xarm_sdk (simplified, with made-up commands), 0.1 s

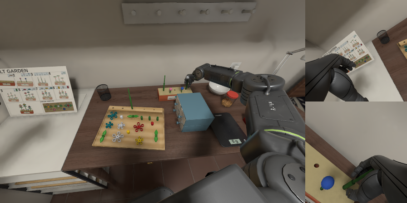R 641 -495 100, 3 3 -100, 96 -26 2, 25, tips 13 21 104, 20 58 106, 5 58 105, -8 33 54, -18 33 49. L 459 336 353, 0 0 -100, -100 0 0, 81, tips 13 10 103, 18 -89 104, 3 -90 105, -11 -90 102, -24 -88 86. Base. Head -21 46. Camera 129 -29 594, 65 -25 -72, -35 -93 0
right.set_servo_cartesian([641.2, -494.7, 100.5, 178.6, -2.0, 74.7])
right.set_gripper_position(259)
right.move_thumb(12.5, 20.7, 104.2)
right.move_index(20.3, 57.8, 105.6)
right.move_middle(5.5, 57.9, 105.5)
right.move_ring(-8.5, 33.1, 54.4)
right.move_little(-17.8, 32.7, 49.5)
left.set_servo_cartesian([458.7, 335.5, 353.1, 179.9, 0.0, -90.0])
left.set_gripper_position(850)
left.move_thumb(12.6, 10.4, 103.3)
left.move_index(17.7, -89.1, 104.2)
left.move_middle(3.4, -89.5, 105.2)
left.move_ring(-10.5, -90.1, 102.1)
left.move_little(-23.7, -87.9, 85.7)
base.move(0.0, 0.0, 0.0)
head.move(-20.8, 45.8)

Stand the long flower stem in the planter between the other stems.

right.set_gripper_position(261)
right.move_thumb(12.6, 21.2, 104.2)
right.move_middle(5.5, 58.0, 105.4)
right.move_ring(-8.5, 34.1, 55.4)
right.move_little(-17.4, 32.3, 48.9)
base.move(0.2, 0.0, 0.0)
